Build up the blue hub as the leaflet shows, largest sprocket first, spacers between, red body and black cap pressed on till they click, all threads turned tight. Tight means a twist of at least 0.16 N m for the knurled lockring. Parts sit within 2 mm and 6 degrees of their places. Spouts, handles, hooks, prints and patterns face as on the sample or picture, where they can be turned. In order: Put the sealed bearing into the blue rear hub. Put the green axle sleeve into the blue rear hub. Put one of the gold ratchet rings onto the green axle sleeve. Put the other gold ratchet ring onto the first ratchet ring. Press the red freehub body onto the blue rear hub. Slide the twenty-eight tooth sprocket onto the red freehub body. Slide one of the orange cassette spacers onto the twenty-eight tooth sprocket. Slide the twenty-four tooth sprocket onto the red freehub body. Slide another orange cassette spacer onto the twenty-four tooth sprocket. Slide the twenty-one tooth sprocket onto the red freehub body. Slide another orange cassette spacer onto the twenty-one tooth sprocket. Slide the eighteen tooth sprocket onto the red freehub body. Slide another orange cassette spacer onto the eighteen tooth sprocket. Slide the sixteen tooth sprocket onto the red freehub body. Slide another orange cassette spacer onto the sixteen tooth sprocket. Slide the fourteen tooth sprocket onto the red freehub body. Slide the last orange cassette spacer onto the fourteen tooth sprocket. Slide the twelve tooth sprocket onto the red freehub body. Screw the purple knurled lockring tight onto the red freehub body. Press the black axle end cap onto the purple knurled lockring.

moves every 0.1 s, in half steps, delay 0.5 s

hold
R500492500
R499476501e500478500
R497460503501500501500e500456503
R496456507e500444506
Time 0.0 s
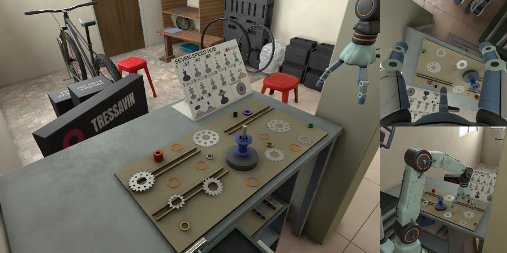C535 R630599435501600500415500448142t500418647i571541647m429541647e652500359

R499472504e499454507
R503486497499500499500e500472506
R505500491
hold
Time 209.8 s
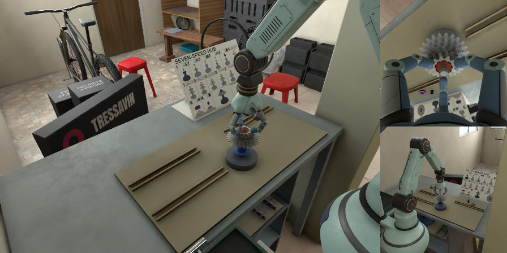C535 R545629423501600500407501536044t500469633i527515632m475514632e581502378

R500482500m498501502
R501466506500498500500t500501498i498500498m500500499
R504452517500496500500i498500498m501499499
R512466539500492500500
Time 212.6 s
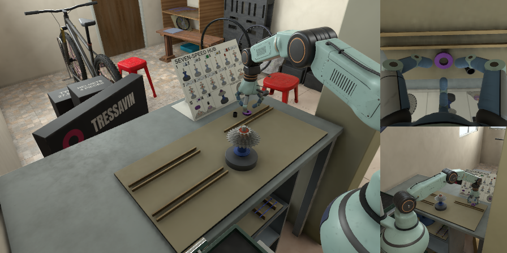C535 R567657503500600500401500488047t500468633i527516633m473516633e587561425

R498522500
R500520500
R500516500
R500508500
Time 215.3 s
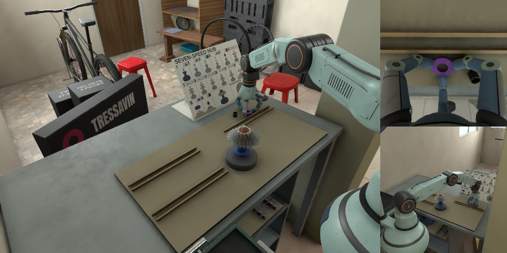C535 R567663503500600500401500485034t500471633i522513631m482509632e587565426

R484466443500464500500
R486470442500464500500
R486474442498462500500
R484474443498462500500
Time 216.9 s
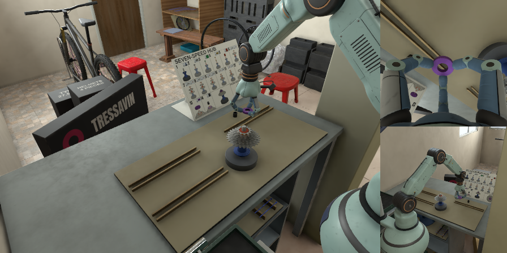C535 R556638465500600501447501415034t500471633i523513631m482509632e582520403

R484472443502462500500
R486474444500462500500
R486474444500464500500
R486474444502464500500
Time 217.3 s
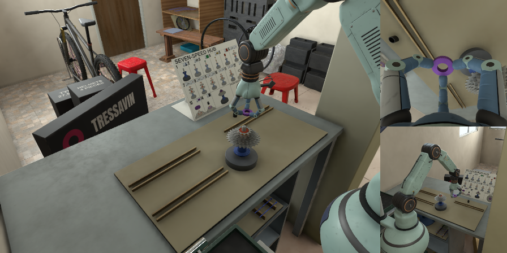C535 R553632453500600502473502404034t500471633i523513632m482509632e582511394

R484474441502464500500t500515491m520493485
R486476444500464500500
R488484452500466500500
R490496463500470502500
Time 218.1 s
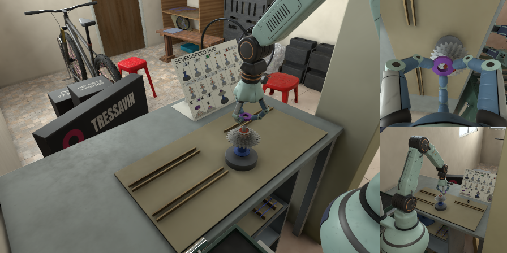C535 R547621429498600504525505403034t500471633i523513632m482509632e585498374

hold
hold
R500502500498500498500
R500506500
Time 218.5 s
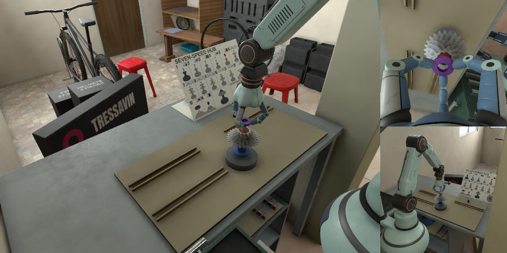C535 R545621422496600504542505409034t500471632i523514632m482509632e585497372

R500508500498500498500
R500510500
R498510500
R500510500
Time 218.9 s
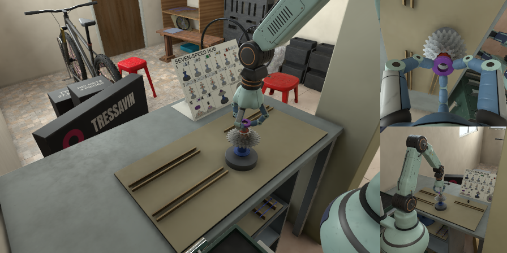C535 R545623422496600504542505409034t500471632i523514632m482509632e585497372

R500510500
R500510500
R500510500
R500510500
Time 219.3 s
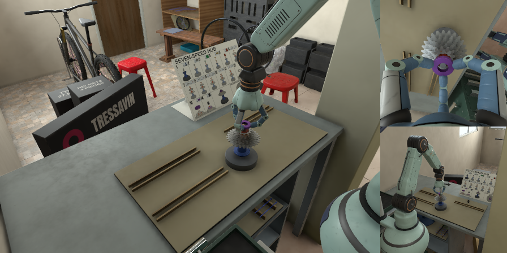C535 R545625422498600503542503409034t500471632i523514632m482509632e584498374

R500508500
hold
R500500500
Rt500514492i480487487m520493486
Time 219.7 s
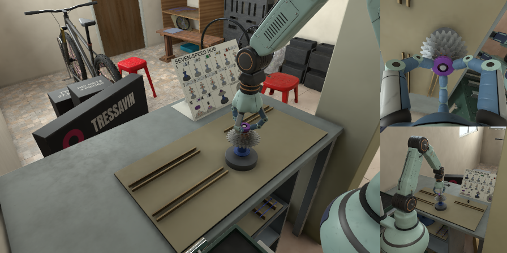C535 R545627422498600503542503409034t500471632i523514632m482509632e583499375

hold
hold
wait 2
R500500502500514500500
R500502502500544500500
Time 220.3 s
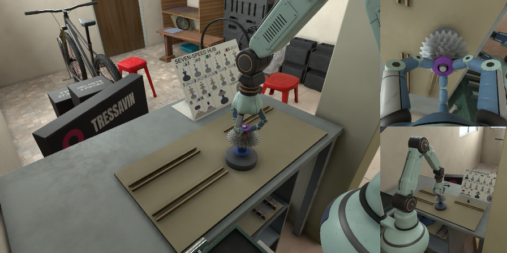C535 R545628422498600503542503409034t500471632i523514632m482510632e582500375

R497504503500568500500
R499504504500576500500
R499504506500578500500
R499504506498578500500
R501504506500578500500
R501504506500578500500
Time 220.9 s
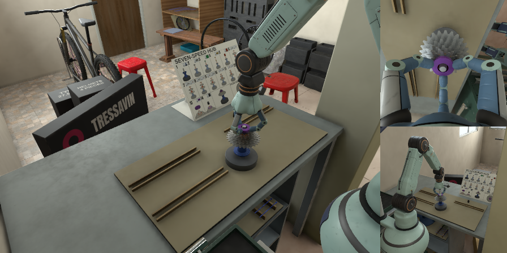C535 R544628422499600503521503402034t500471632i523514632m483510632e582500375

R501504506500578500500
R503504507500578500500
R503504507500576500500
R503502505500576500500
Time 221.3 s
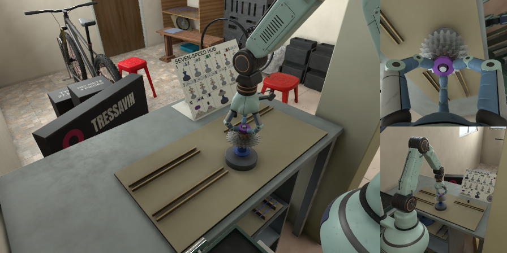C535 R544628423500600503471503404034t500471632i523514632m483510632e581501376

R505504505500578500500
R505504505500578502500
R505502505500578500500
R505504503500578500500
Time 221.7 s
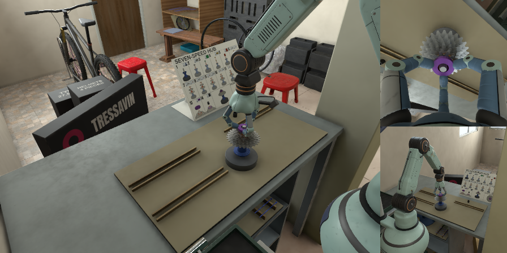C535 R544628424503600503419504442035t500472632i523514632m483510632e580501377

R505504503500576500500
R507504504498576500500
R508504502498578500500
R506504501500578500500i479488486m520493486
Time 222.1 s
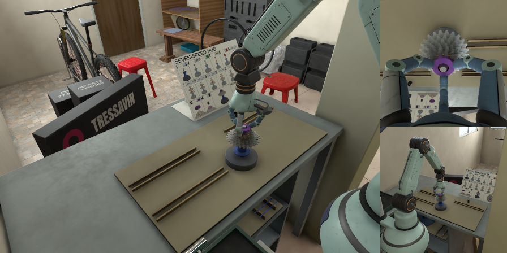C535 R544628424503600501400503496035t500472632i523514632m483510632e580502377

R506504501500578500500
R506504499500578500500
R506504499500578500500
R506504499500578500500
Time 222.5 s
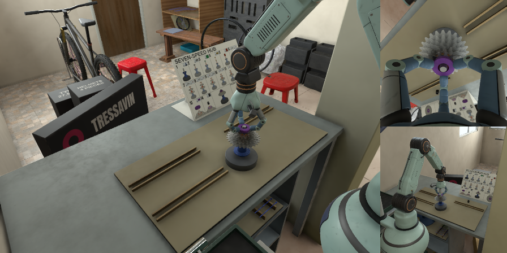C535 R545628424503600499411503545035t500472632i524514632m483510632e580502378

R506504499500578500500
R505504497500576500500
R505504497498576500500
R505504497498578500500
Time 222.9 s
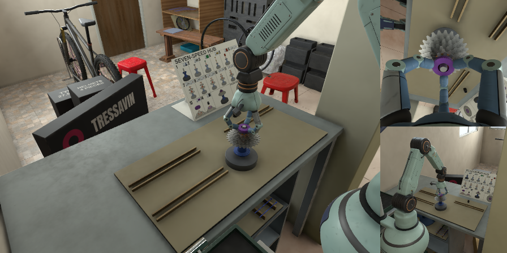C535 R546628424502600498457503590035t500472632i524514632m483510631e581502379

R503504497500580500500
R503504497500578500500
R503504497500578500500
R501504496500578500500
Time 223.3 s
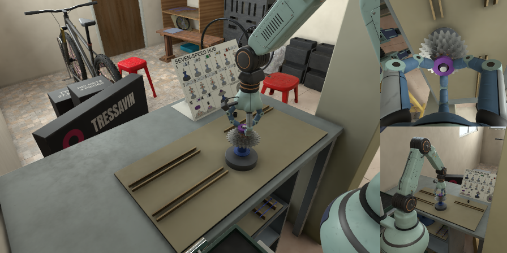C535 R547628424500600497513503599035t500471632i524514632m483510631e582501378

R501504496498578500500t500514493i478489486m519493487
R500504498498576500500
R500504498500578500500
R498504498500578500500
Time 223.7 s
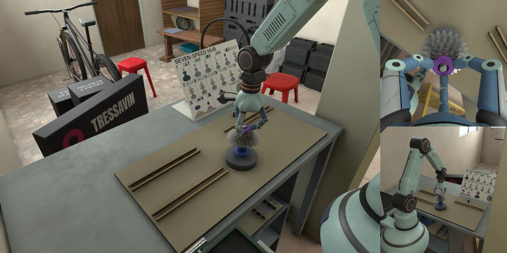C535 R547628423498600497566503575035t500471632i524513632m484510631e582501378

R498504498500578500500
R498502500500578500500
R498504500500578500500
R498504500500578500500
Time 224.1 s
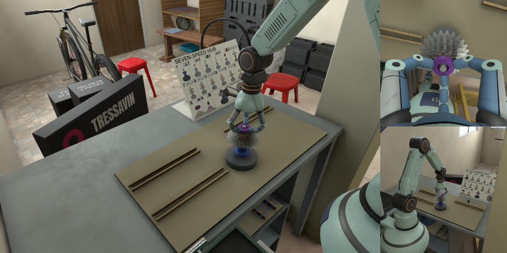C535 R546628422497600498594503534035t500471632i524513632m483510631e583500377

R498504500500564500500
R500504502500534500500
hold
hold
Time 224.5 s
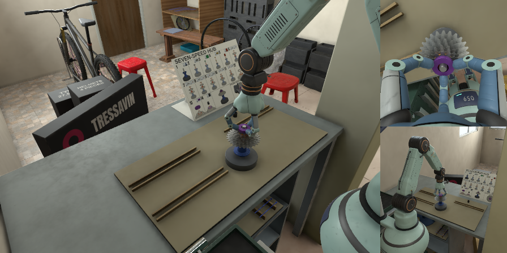C535 R546628422497600501595503470035t500471632i524514632m483510631e583500376

R500500500i478489485
hold
hold
hold
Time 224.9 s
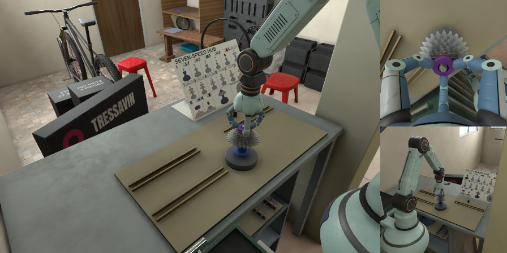C535 R545628421497600502578503438035t500471632i524514632m483510631e582500376

Rt500512494i479490487m518493488
Rt500506497i490495495m509497495
Rt500499500i500500501m500500501
Rt500497500i502501500m498501500
Rt500495500i504502501m496503500
Ri505503502m491506499
Rt500499500m491505500
R501500504498500498500t500501500i500500499m494503501
R504498511495498495500t500502500
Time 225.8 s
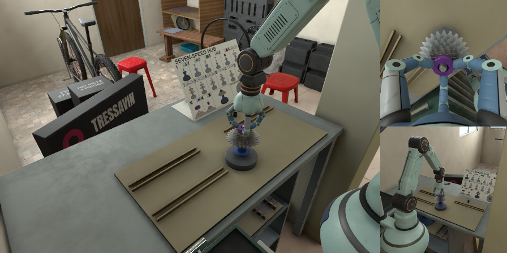C535 R545628421497600502578503438035t500471633i524514632m483510632e582500375

R502498511497468495500
R501500504498424498500
R500502498500396500500
R500500500500390500500
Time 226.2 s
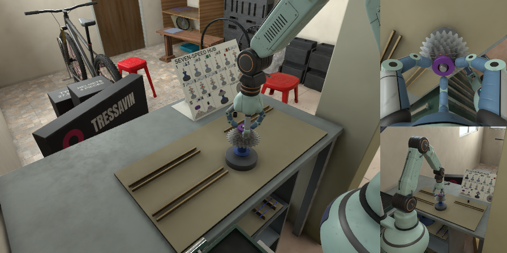C535 R545628421497600502578503438048t500467633i529517634m475515632e582500375

R500500500500390500500
R500500500500388500500
R500500500500388500500
R500500500500390500500
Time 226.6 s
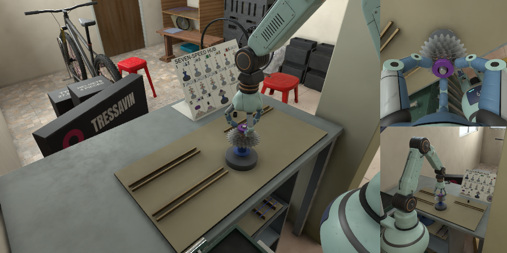C535 R546628423500600500592500461047t500468633i527516632m473516633e582501377

R500500500500390500500
R500500500500390500500
R500500500500390500500
R500500500500390500500
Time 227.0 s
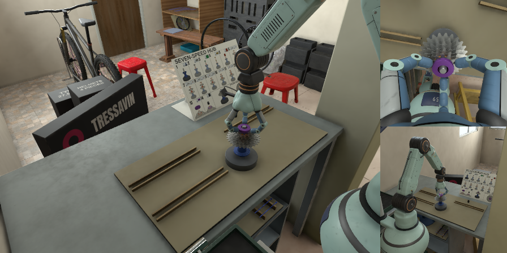C535 R546628423501600499591500542047t500468633i527516632m473516633e582501377

R500500500500390500500
R500500500500390500500
R500500500500388500500
R500500500500390500500
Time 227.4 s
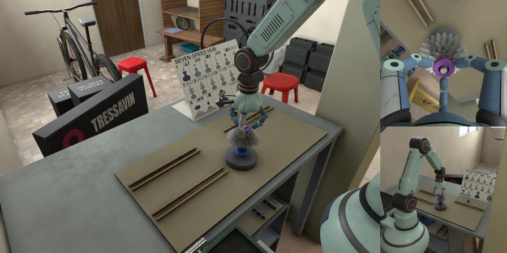C535 R546628423501600500530500595047t500468633i527516632m473516633e582501377

R500500500500390500500
R500500500500390500500
R500500500502390500500
R500500500502388500500
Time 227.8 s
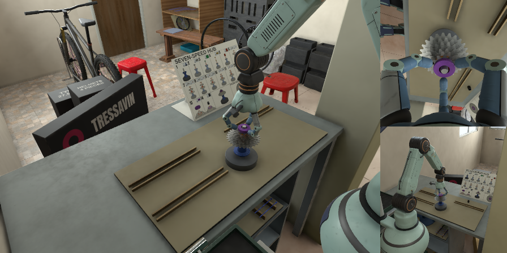C535 R546628423501600500450500586047t500468633i527516632m473516633e582501377

R500500500500388500500
R500502500500390500500
R500502500500390500500
R500500500502390498500
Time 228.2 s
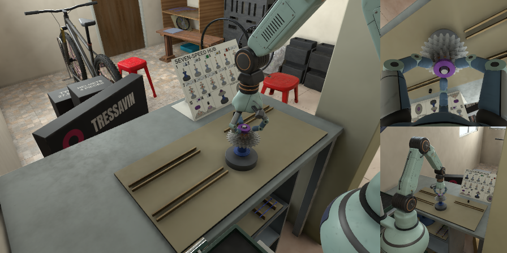C535 R546628423500600500402500522047t500468633i527516632m473516633e582501377

R500500500502388498500
R500500500500390500500t500501500i498499500m502499500
R500500500500390500500t500504500i496498500m504497500
R500500500500390500500m504497500
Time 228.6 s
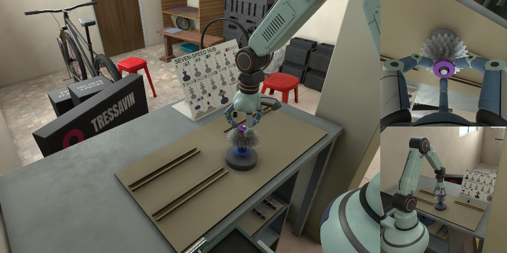C535 R546628423499600500419500442047t500468633i527516632m473516633e582501377

R500500500500422500500i496498500m504497500
R500500498500468500500t500506500i496498500m500501500
Ri496498500
R502500500t500500499i500499500m502500499
